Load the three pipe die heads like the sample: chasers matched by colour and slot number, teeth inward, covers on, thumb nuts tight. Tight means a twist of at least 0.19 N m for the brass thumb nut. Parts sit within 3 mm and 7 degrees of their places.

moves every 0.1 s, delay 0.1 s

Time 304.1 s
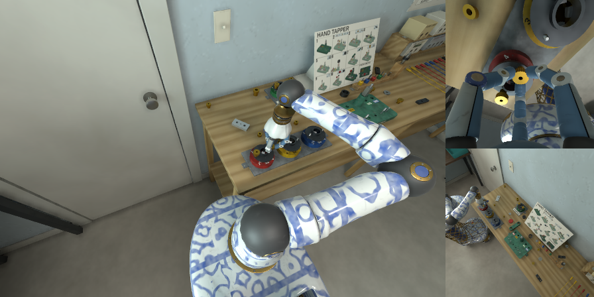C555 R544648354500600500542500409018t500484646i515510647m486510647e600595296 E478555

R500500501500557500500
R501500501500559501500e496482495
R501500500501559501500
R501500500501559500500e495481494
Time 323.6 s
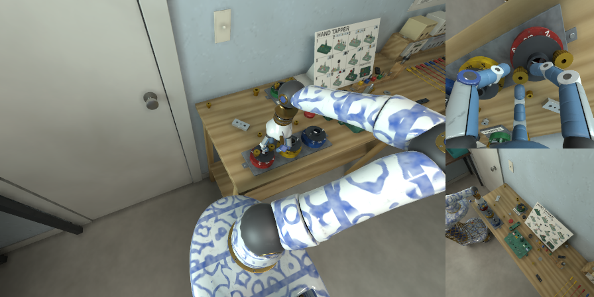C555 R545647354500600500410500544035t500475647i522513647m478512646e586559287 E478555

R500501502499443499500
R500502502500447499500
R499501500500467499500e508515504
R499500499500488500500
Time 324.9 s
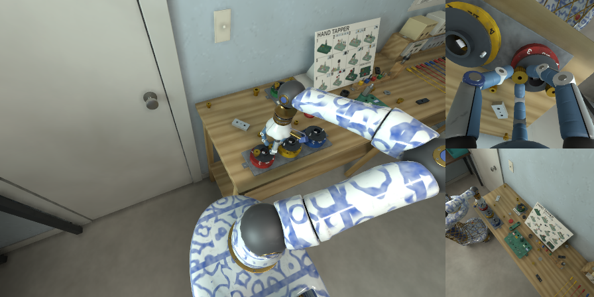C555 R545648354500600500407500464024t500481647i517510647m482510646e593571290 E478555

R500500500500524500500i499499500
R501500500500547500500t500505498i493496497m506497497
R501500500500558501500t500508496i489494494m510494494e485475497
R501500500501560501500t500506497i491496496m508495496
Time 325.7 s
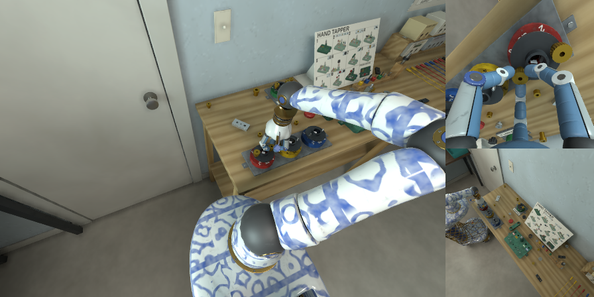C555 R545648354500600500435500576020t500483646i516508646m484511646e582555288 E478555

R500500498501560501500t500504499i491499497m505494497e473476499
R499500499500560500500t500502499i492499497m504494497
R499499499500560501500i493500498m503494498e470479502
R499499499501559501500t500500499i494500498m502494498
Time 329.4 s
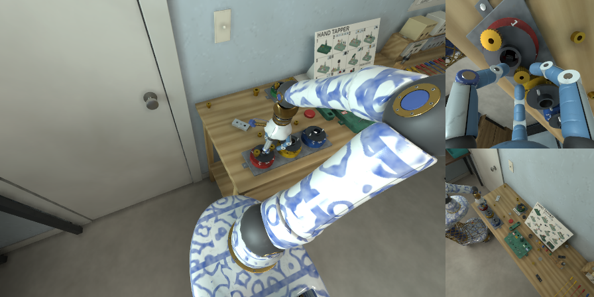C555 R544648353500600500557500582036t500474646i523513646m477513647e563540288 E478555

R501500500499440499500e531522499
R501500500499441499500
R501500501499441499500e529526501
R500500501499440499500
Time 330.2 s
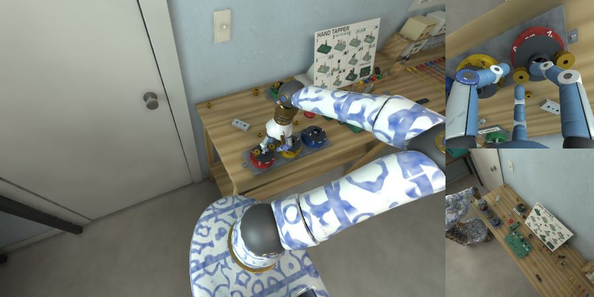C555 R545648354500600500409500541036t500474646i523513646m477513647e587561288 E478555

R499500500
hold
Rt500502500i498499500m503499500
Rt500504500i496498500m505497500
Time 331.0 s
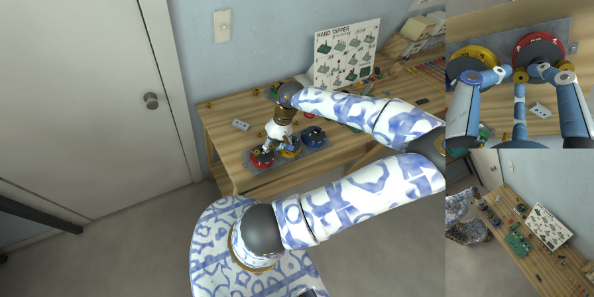C555 R545648354500600500405500531026t500479646i518510646m482510647e588562288 E478555

Rt500520490i475486484m526485483
Rt500522488i472484480m529483479
R501499500500504500500t500516492i475487484m525486483
R501499499500523500500i477488486m523486485
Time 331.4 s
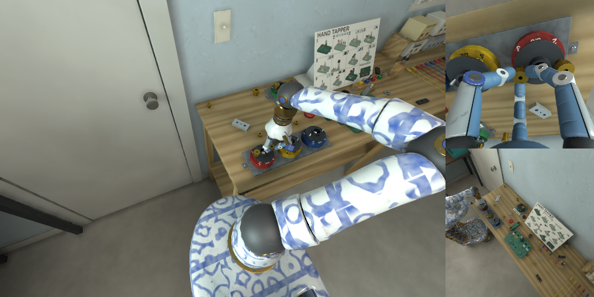C555 R545648354500600500405500531018t500484644i516508645m485509645e588562288 E478555

R501500498500544500500t500514493i478489487m522486486e486482496
R500500498501555501500t500513493i478491487m520485486
R499499498501557501500t500511494i477495488m518485487
R499499498500557501500t500510495i477499490m515483489e476476499
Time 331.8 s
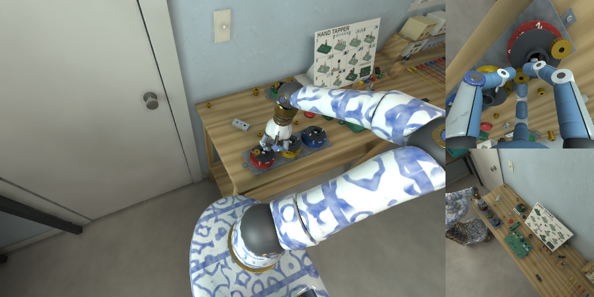C555 R545648354500600500442500581018t500485644i518502645m488513645e582556287 E478555

R499499499500557501500t500509496i478502491m513481490
R499499499501558501500t500508496i478504491m512480490e472478500
R499499499501558500500i477505491m511479490
R500500499500557500500t500507496i480506492m509477490e471481502
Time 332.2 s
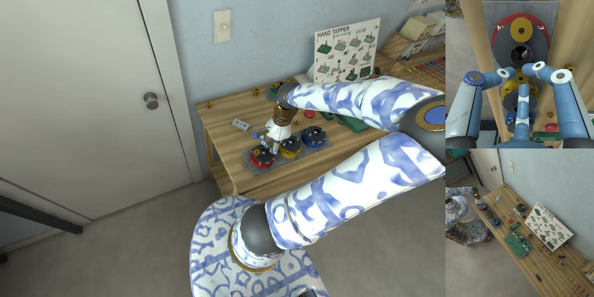C555 R545648353500600500511500599018t500485644i517503644m488515645e571546287 E478555

R500499499500557501500t500507497i481508494m506475491
R500499500501558501500t501506497i481508494m508477491e472485503
R500499500501558500500i480509493m514480488
R502500501501558500500t501503499m516495492e475489504
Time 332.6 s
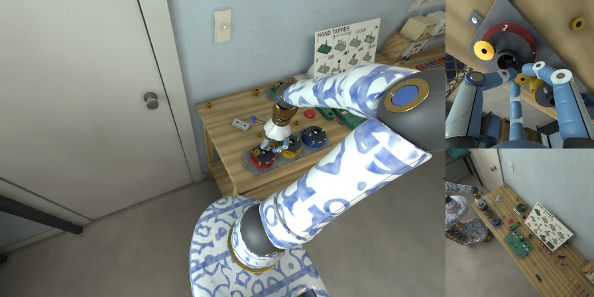C555 R544648353500600500581500558016t500487643i517503645m482501644e559538289 E478555

R504500501500558500500t501499500i484507494m506507500
R505499500500558501500t500501500i490502497m505510502
R505499499501558500500t500500501i493505500m505510503e482495501
R505500499501557500500t500499501i494507501m504509502e486496501
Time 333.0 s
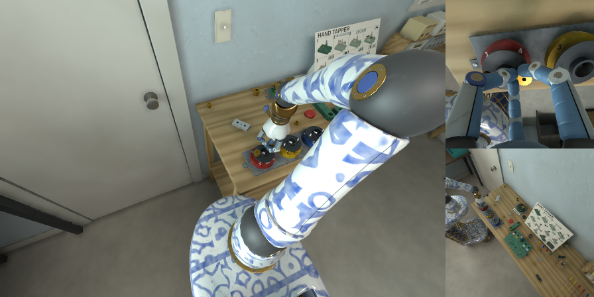C555 R543648354500600500595500468010t500488643i514496641m488496641e549534291 E478555

R504501499500557500500t500498502i496510502m504508502e487497503
R504502499500558500500i498512503e488498504
R504502498500554500500t500498501i500514504m503506501e490498503
R505502497500534500500t500495502i508517507m495507503
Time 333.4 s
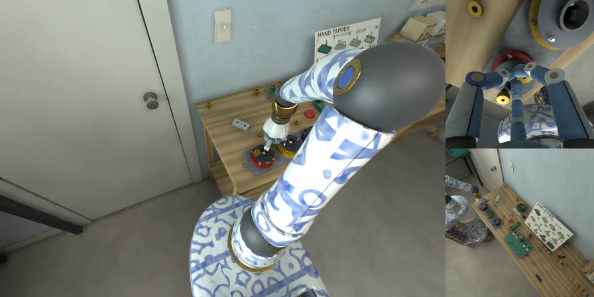C555 R544648355500600501540500408012t500486645i511492640m486503645e543533291 E478555

R504502497500513500500i510520509m496508503
Ri511523509m497508502
R501503496i513525510m500506501
Rt500497500i516528509m499505500
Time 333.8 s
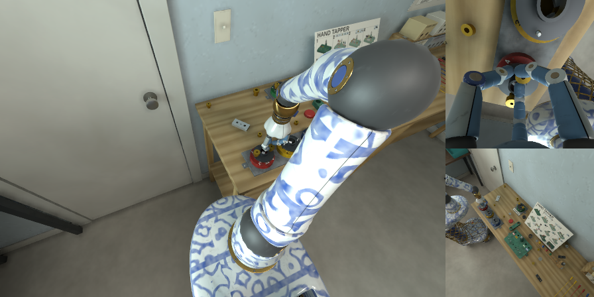C555 R544647355500600501521501402020t500481646i512494641m481511648e541533292 E478555

R501503496t500493500i521533508m496503499
R499500499499499500500i511519501m496501499
R499499500499497500500i500498498m495500499
R500499500500494500500i493490498m498499500
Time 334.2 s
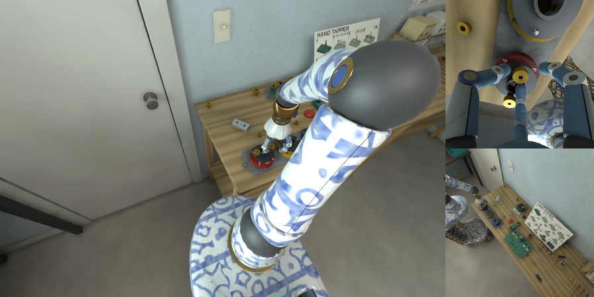C555 R544648354500600500522500402044t500475646i530525649m479514647e541533292 E478555

R500499500500488500500i493489498
R499499500500480500500
R499500499500464500500i498497499
R500500499499449500500e512503497
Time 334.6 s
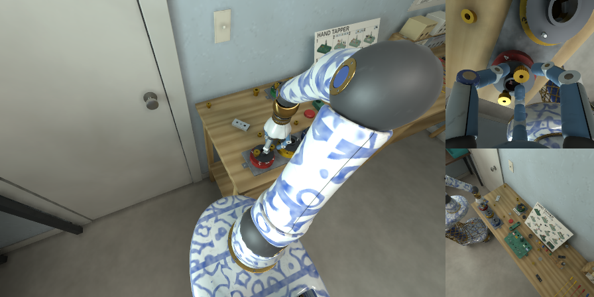C555 R544648355500600500538500408037t500474647i524515647m477513647e542533292 E478555

R500500499499442499500
R500500499500440499500e516504496
R500500498500440500500
R501500499499441500500e521506495
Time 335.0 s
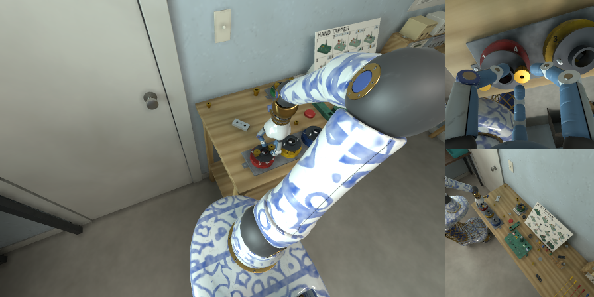C555 R544648354501600500593499464036t500474647i523513647m477513647e547534290 E478555

R501500499499441500500
R501500499499440500500e527510495
R501500499500440500500
R501500500500440499500e531516496
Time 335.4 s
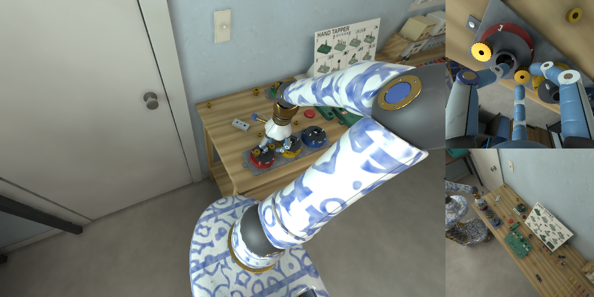C555 R544648353500600500581500559036t500474647i523513647m477513647e557537288 E478555

R501500500499441499500
R502500500499441500500e533521498
R501500500499441500500
R501500501500441499500e530524500
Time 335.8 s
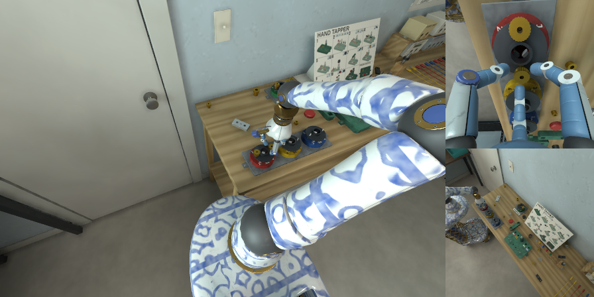C555 R545648353500600500506500600036t500474647i523513647m477513647e570544287 E478555

R501500501500440499500
R501501501499440499500e527527502
R500501501499441499500
R500502501499445499500e521526505
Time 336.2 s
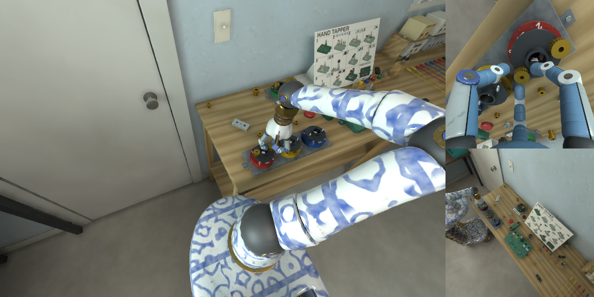C555 R545647354500600500434500575036t500474647i523513647m477513647e582555287 E478555

R500501501500465500500
R500500501500487500500
hold
hold
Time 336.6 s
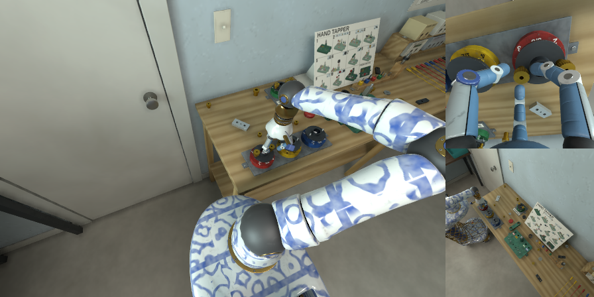C555 R545648354500600500405500531036t500474647i523513647m477513647e588563288 E478555

Rt500503500i498498500m503498500
Rt500505500i496497500m505497500
Ri496497500
Rt500504500i495498500m504498500
Rt500504499i495497498m505497498
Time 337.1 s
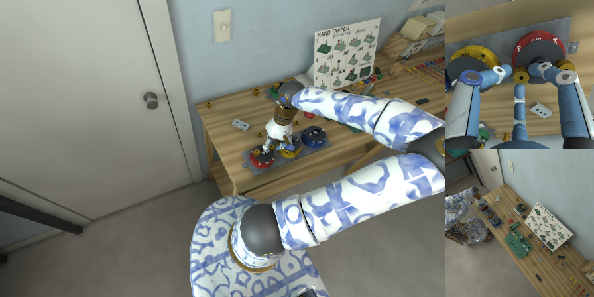C555 R545648354500600500405500531028t500478647i520511647m481511647e588562288 E478555

Rt500512495i485492492m515491492
R500500499500504500500t500518491i477487486m523487486
R500500499500523500500t500514493i479488488m521488488
R499500498500544500500t500507496i486493493m514492492
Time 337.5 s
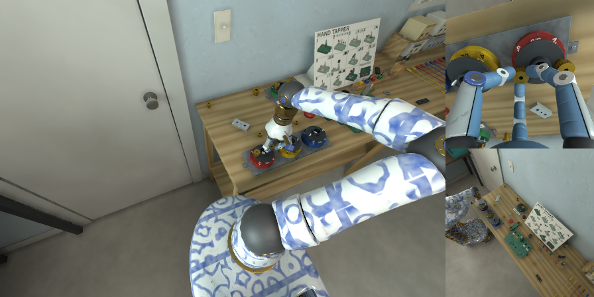C555 R545648354500600500406500533019t500484645i516509645m484509646e588562288 E478555

R498500498500554500500t500507497i486495494m513491493e480476497
R498500498501557501500t500507497i485499494m511490493
R499500498501557501500i485502495m510487493
R499500499500557501500i486506496m508483494e474477499
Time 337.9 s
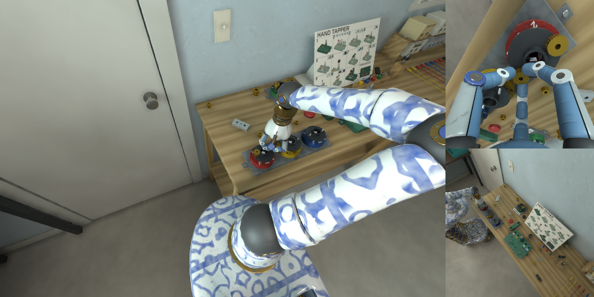C555 R545648353500600500451500587019t500484645i517502644m487515646e579552287 E478555

R500500499500557501500t500505498i487507497m505480494
R500499499501557501500t500504498i490509498m503479495e473480501
R501500498500557500500i492509499m501480496
R500500498500557501500t500502499i492506498m502484496e471484503
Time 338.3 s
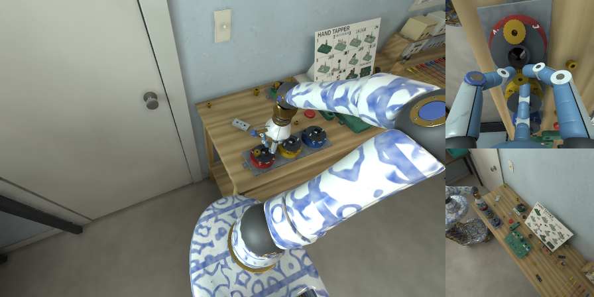C555 R544648353500600500522500598018t500485645i515505645m488517646e568543287 E478555

R499500499500557501500
R499499500501557500500i488501496m508493495e473488503
R500499501501557500500t500502499i490495495m510500496
R500500501500557500500i489494495m510501497
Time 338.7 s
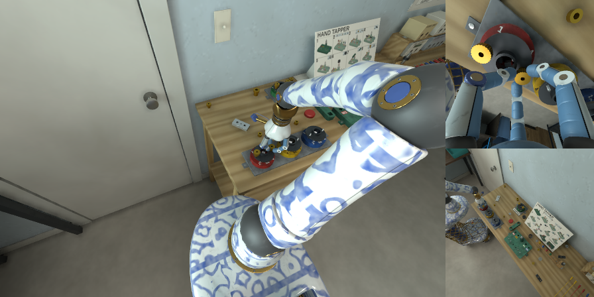C555 R544648353500600500592500540019t500485644i518510646m483503645e556537289 E478555

R501500501500557501500t500503499i488497495e481494504
R501499501501557500500i485502495m509495496
R501499501501557500500t500504498i485505495m508491495e485496503
R500500500500557500500i486507496m506490495
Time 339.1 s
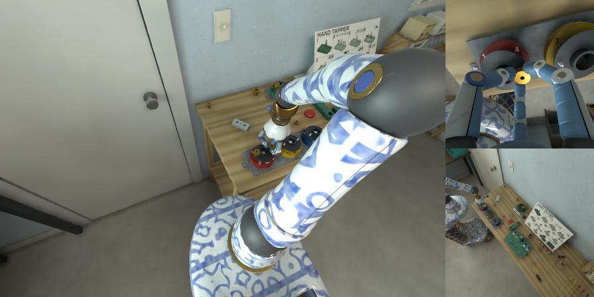C555 R544648354500600500591500458019t500485645i520502645m485509646e547534291 E478555

R502500499500557501500t500503498i487509497m505491496
R501500500501553500500m505490495e491498502
R500500499500534500500t500505497i484506495m508493495
Rt500508496i482500493m512493494
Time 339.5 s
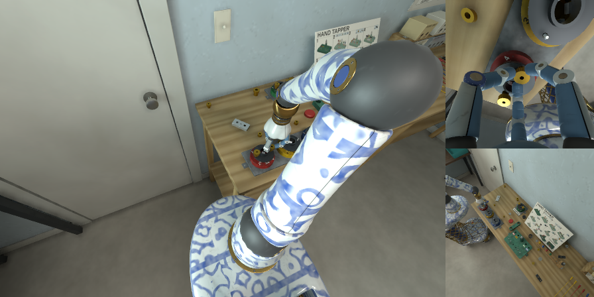C555 R544648355500600500531500405019t500485644i519507646m483504645e542533292 E478555

Rt500510495i479498491m514494493
Rt500511495i478497490m516493492
Rt500508496i483497493m512495494
R499499497t500502499i494499498m504498498
R499499497500499500500t500499500i500501500m499500500
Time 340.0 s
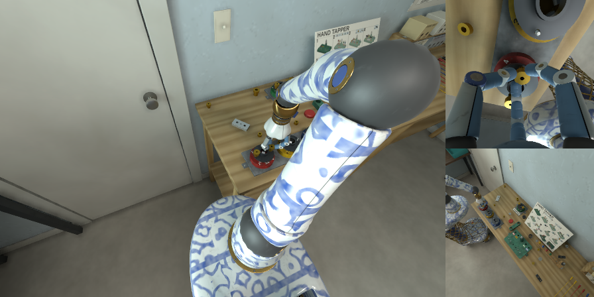C555 R544648355500600500520500402018t500486644i519507646m484502644e542533292 E478555

R499498498500497500500t500498500i501502500m499501500
R499498499499494500500t500498500i501503500m498501500
R499499499499488500500i501502500m498502500
R499500499499480500500t500497499i502502499m497502500
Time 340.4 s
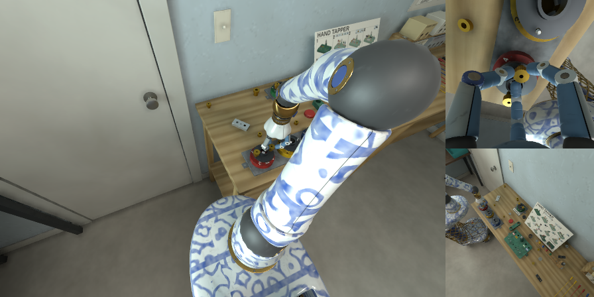C555 R544648354500600500526500404023t500482645i521508646m482503644e541533292 E478555

R500500499499465499500
R500500499499451499500i501501500e510502498
R499500499499445499500t500497501i500501501m498504501
R500500499499444499500t500496502i500502501m498506501
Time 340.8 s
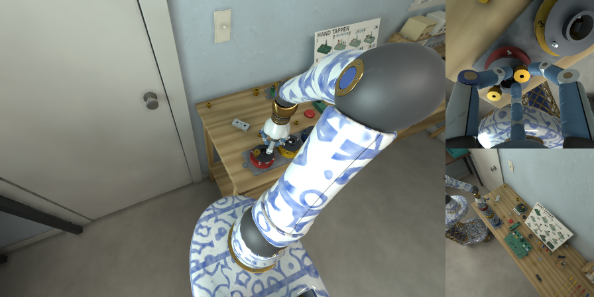C555 R544648354501600499574499433028t500480644i523510646m479505645e544533292 E478555

R499500499499443498500m499506502e513503496
R500500499499443498500t500497501i500502500m499505501
R501499499499444499500t500498501e516504493
R500499499500444499500
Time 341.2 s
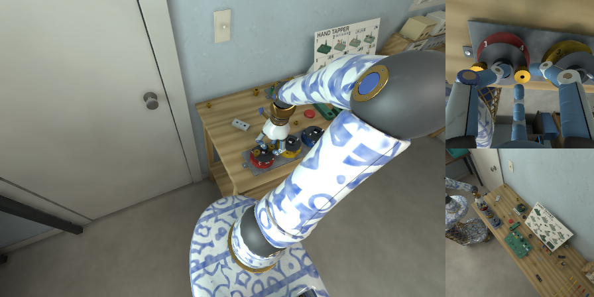C555 R544648354504600500600496500033t500476646i522512646m478511646e549534290 E478555

R501500498500444498500e521506491
R501500498500444498500
R502500500501444499500e530513490
R501500500501444499500
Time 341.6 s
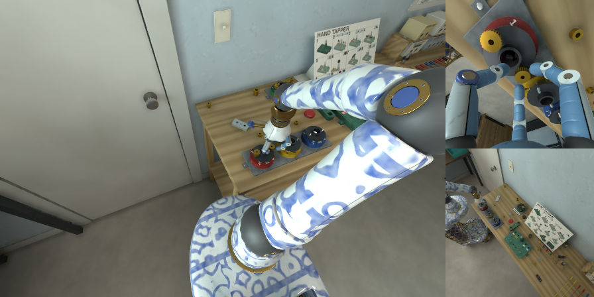C555 R544648353504600504559494581035t500475646i522512646m478512646e557537287 E478555

R502500499501444499500e537521491
R502500500501444499500
R502500501501444500500
R501500501500444500500e537532497
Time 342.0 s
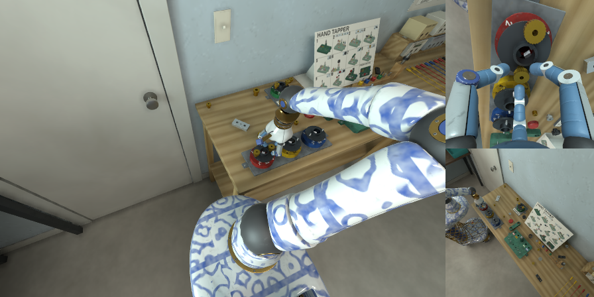C555 R545648353499600508490492599035t500475646i522513646m478512646e572545282 E478555

R501500501500444500500
R501500501500444500500e531535503
R501500502500444500500
R501500502500444500500
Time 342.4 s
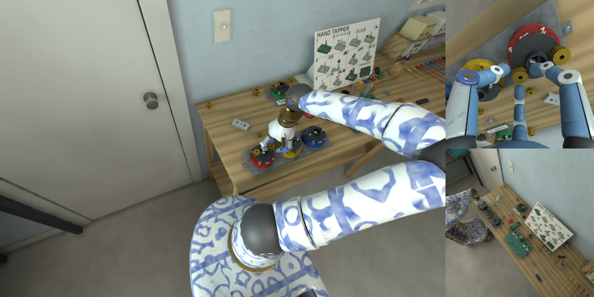C555 R545647353493600505420491559035t500475646i522513646m478512646e587559282 E478555

R500500502500444500500e517531514
R499501502500444500500
R499503503500443499500
R498505502499447499500e507523519
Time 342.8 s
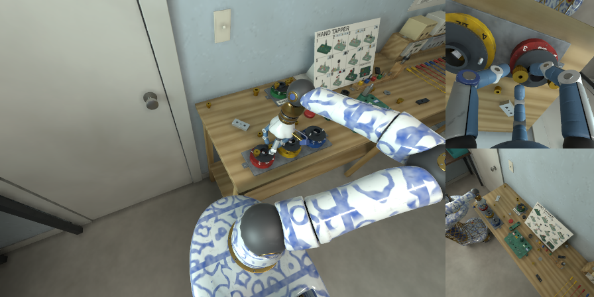C555 R545647354490599498403490480035t500475646i522513646m478512646e595572287 E478555

R499504501499467499500e505516513
R500502500500488500500
hold
hold
